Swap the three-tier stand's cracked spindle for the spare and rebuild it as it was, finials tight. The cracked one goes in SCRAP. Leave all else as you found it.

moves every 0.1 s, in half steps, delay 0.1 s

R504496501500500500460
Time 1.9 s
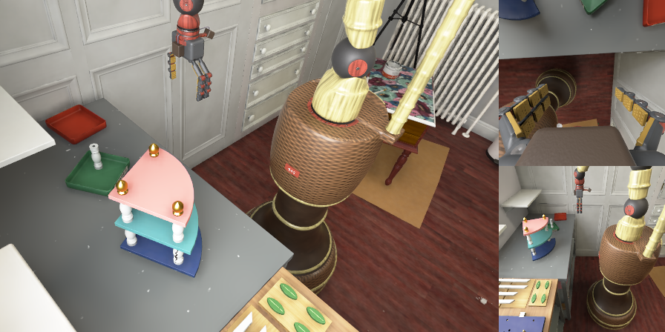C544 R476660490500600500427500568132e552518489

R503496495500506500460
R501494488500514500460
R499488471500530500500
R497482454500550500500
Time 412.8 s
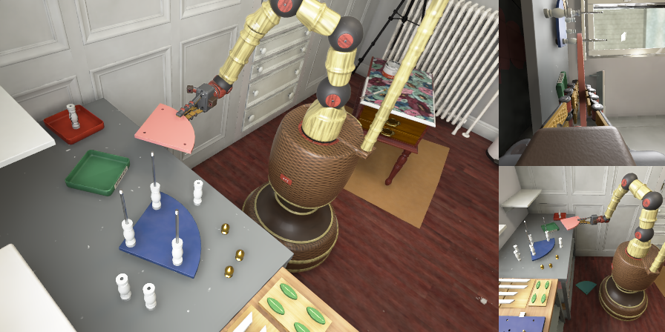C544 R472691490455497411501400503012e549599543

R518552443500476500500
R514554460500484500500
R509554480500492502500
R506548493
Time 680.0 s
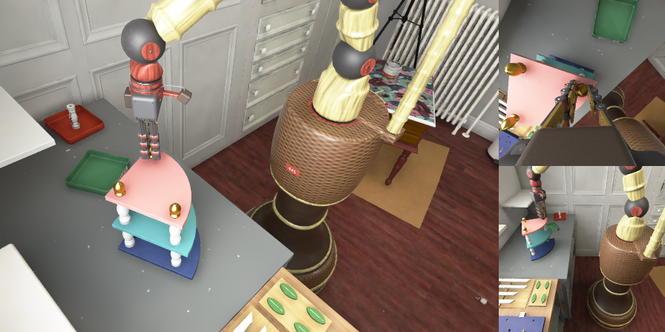C544 R464653408500600501499499600022e543531455

R504506499498520500500
hold
hold
hold
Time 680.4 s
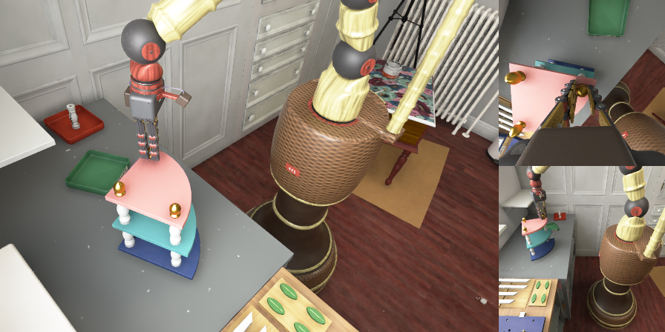C544 R464653408500600501510499600022e543531455

R504502499498502500512
R504500499
R504496501
R504494501
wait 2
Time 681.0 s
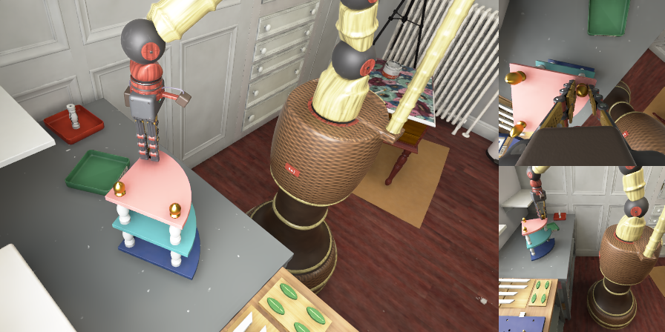C544 R464653408500600500510500599030e543530455

R503496503500502500500
hold
hold
hold
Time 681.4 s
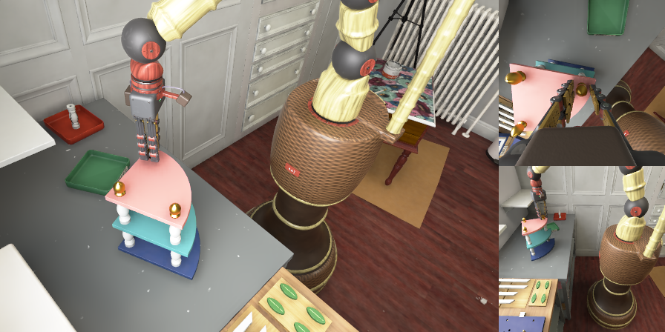C544 R464653408500600500511500599034e543530456

R502488500
R502476500
R502458500
R503444503
R509432506
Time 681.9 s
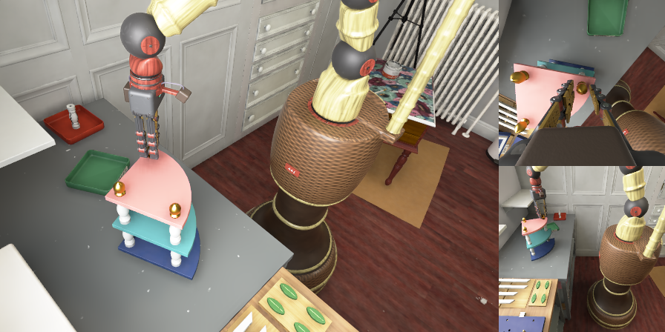C544 R464651408500600500511500599034e544529456

R516430510
R533436518
R547444528
R558452534
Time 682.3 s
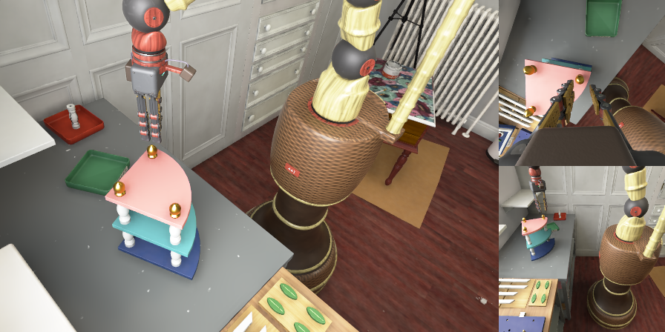C544 R467637410500600500511500599034e550523460

R558456534
R551462529
R540470524
R527480517
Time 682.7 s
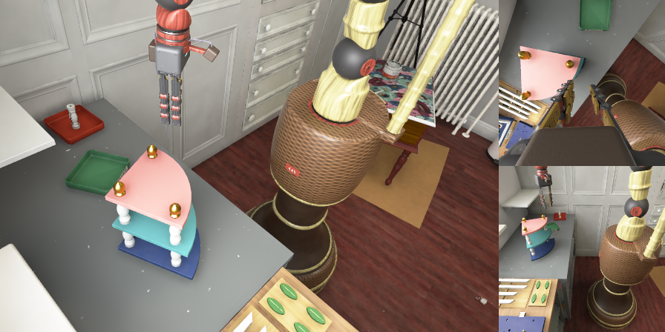C544 R478628416499600500511500599034e561516467

R516488510
R509492504
R503494503
hold
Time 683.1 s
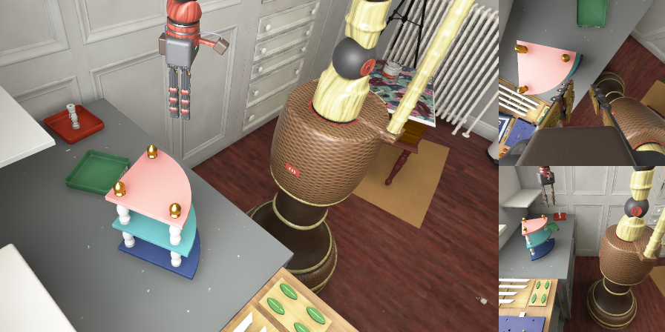C544 R482626418500600500511500599034e565515469

hold
hold
hold
hold
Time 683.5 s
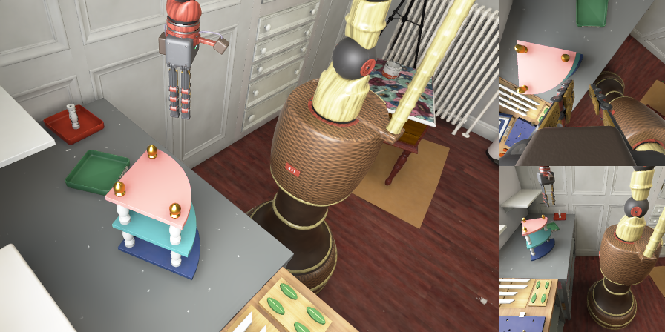C544 R482626419500600500511500599034e565515469

hold
hold
hold
hold
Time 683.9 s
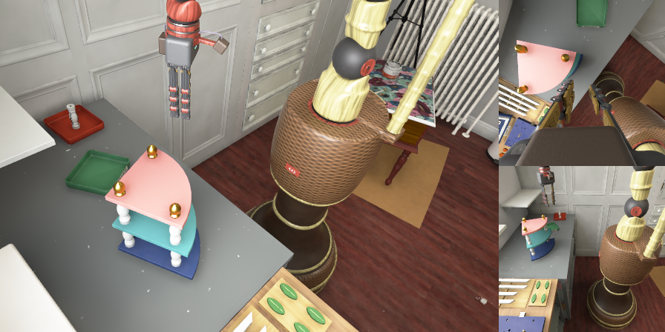C544 R482626419500600500511500599034e565515469

hold
hold
hold
hold
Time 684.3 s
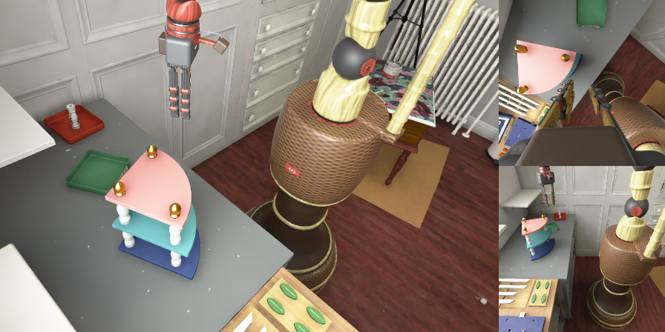C544 R482626419500600500511500599034e565515469

done
